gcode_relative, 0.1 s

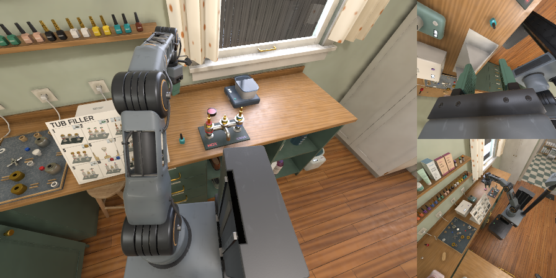R 42 -520 314, 10 15 -98, -81 59 0, 47. Base. Head -95 52. Camera -66 91 740, -5 -61 -79, -100 9 0

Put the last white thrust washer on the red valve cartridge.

G91 G1 X6.7 Y-0.1 Z4.1 A0.0 B-0.2 C-0.8 S47.2
